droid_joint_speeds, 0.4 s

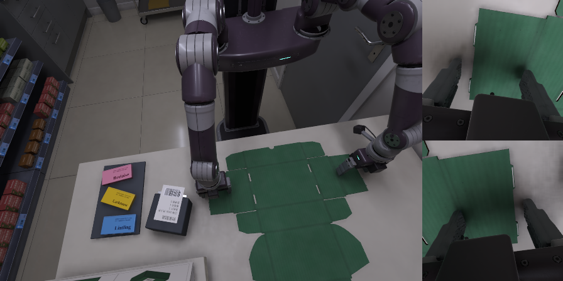R joints 10 63 11 72 7 34 -15, 541 -255 876, 1 6 -100, 1 -100 -6, 84. L joints 7 58 18 69 7 35 -13, 540 235 883, 1 -7 -100, 0 -100 7, 84. Torso joints 800. Base. Camera 752 -236 1605, -50 -1 -87, 13 99 -9

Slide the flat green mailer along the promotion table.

[-0.01, 0.04, -0.01, -0.03, 0.00, 0.01, 0.01, 0.11, -0.01, 0.11, -0.01, -0.08, 0.00, -0.02, 0.01, 0.10, -0.001, 0.000, 0.000, 0.000]
